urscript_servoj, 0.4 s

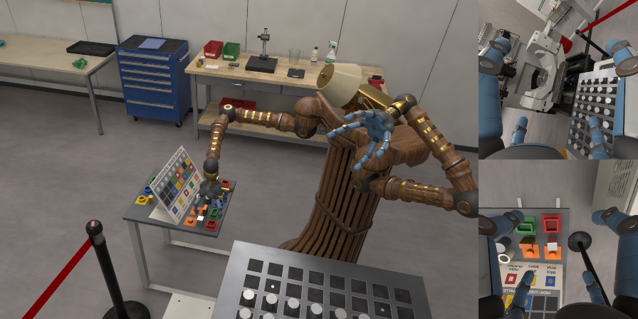R joints 48 91 -100 107 -93 80 -128, 660 -219 971, 1 0 -100, 99 12 1, 154, tips 0 -87 179, 86 0 179, 0 87 179, -86 0 179. L joints 98 110 1 134 -75 100 -37, 336 338 1656, 95 16 -28, 10 -97 -22, 195, tips 0 110 179, 110 0 179, 0 -110 179, -110 0 179. Torso joints 350. Base. Camera 1163 1062 2346, -37 -71 -61, -90 44 3
servoj([0.8378, 1.5844, -1.7430, 1.8670, -1.6216, 1.3995, -2.2267]) # right
rq_move(54) # right
set_thumb([0.000, -0.087, 0.179]) # right
set_index([0.086, 0.000, 0.179]) # right
set_middle([0.000, 0.087, 0.179]) # right
set_ring([-0.086, 0.000, 0.179]) # right
servoj([1.7034, 1.9217, 0.0231, 2.3420, -1.3133, 1.7417, -0.6541]) # left
rq_move(0) # left
set_thumb([0.000, 0.110, 0.179]) # left
set_index([0.110, 0.000, 0.179]) # left
set_middle([0.000, -0.110, 0.179]) # left
set_ring([-0.110, 0.000, 0.179]) # left
set_torso([0.350])
set_base([0.000, 0.000, 0.0000])

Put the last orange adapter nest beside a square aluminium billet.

servoj([0.8073, 1.6304, -1.6907, 1.9885, -1.5677, 1.4365, -2.0835]) # right
rq_move(46) # right
set_thumb([0.000, -0.090, 0.179]) # right
set_index([0.090, 0.000, 0.179]) # right
set_middle([0.000, 0.090, 0.179]) # right
set_ring([-0.090, 0.000, 0.179]) # right
set_base([0.000, 0.000, 0.0003])
